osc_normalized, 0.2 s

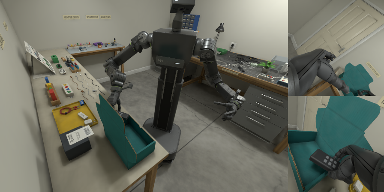R 538 -178 127, 12 22 -97, 99 -5 12, 35, tips 13 15 104, 19 63 106, 6 63 105, -8 35 47, -18 35 43. L 345 344 193, 42 -90 11, -91 -42 4, 81, tips 13 10 103, 18 -89 104, 3 -89 105, -11 -90 102, -24 -88 86. Base. Camera 1003 146 627, -78 -28 -57, -37 93 4

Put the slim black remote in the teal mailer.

[0.164, 0.230, -0.005, -0.035, -0.002, 0.157, 0.49, 0.000, 0.000, 0.000, 0.000, 0.000, 0.000, 0.000, 0.000, 0.000, 0.000, 0.000, 0.000, 0.000, 0.000, 0.000, 0.000, 0.000, 0.000, 0.000, 0.000, 0.000, -1.00, 0.000, 0.000, 0.000, 0.000, 0.000, 0.000, 0.000, 0.000, 0.000, 0.000, 0.000, 0.000, 0.000, 0.000, 0.000, 0.000, 0.000, 0.000]
